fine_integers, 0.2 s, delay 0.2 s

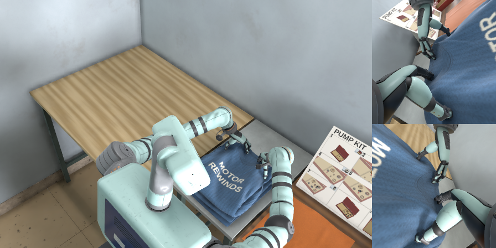R 630 9 55, -3 -4 -100, 64 77 -5, 81, tips 14 -7 103, 18 89 104, 3 90 105. L 629 152 55, -3 4 -100, -64 76 5, 81, tips 14 7 103, 18 -89 104, 4 -90 106. Base. Camera -264 -387 1174, 52 50 -69, 73 -69 5
63048,894,5498,-10562,-29370,729,8060,1367,-703,10284,1788,8911,10423,321,8954,10472,62902,15248,5512,10696,-29363,-730,8060,1354,664,10281,1778,-8943,10411,373,-8964,10556,0,0,0

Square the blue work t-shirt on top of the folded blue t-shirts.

63223,938,5827,-10581,-29368,739,8030,1267,-603,10284,1753,8834,10518,321,8956,10572,63072,15299,5791,10718,-29330,-793,8060,1270,549,10295,1774,-8943,10411,235,-8981,10580,-8,-1,0
